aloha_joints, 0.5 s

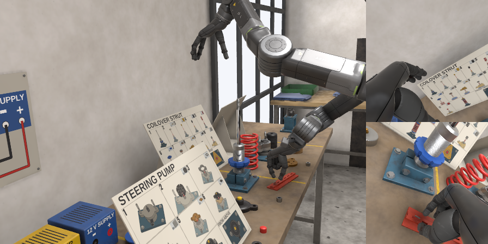R joints 51 11 -85 108 15 -111 104, 373 12 49, 0 0 -100, 93 -36 0, 6, tips 15 32 124, 15 62 126, 6 44 75, -10 41 66, -22 39 60. L joints 105 3 -50 51 46 -101 35, 614 48 501, 0 0 -100, -100 0 0, 96, tips 15 12 123, 21 -106 124, 4 -106 125, -13 -107 122, -28 -104 102. Torso joints 320. Base. Camera 78 1254 567, 47 -85 -23, -88 -48 -5
[1.829, 0.045, -0.870, 0.887, 0.811, -1.769, 0.612, 1.00, 0.015, 0.012, 0.123, 0.021, -0.106, 0.124, 0.004, -0.106, 0.125, -0.013, -0.107, 0.122, -0.028, -0.104, 0.102, 0.895, 0.191, -1.483, 1.893, 0.264, -1.936, 1.816, 0.06, 0.015, 0.032, 0.124, 0.015, 0.062, 0.126, 0.006, 0.044, 0.075, -0.010, 0.041, 0.066, -0.022, 0.039, 0.060, 0.320, 0.000, 0.000, 0.000]

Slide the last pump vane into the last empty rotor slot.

[1.829, 0.045, -0.870, 0.887, 0.811, -1.769, 0.612, 1.00, 0.015, 0.012, 0.123, 0.021, -0.106, 0.124, 0.004, -0.106, 0.125, -0.013, -0.107, 0.122, -0.028, -0.104, 0.102, 0.883, 0.183, -1.493, 1.837, 0.246, -1.887, 1.811, 0.06, 0.015, 0.032, 0.124, 0.016, 0.062, 0.125, 0.006, 0.044, 0.075, -0.010, 0.041, 0.067, -0.022, 0.039, 0.060, 0.320, 0.000, 0.000, 0.000]
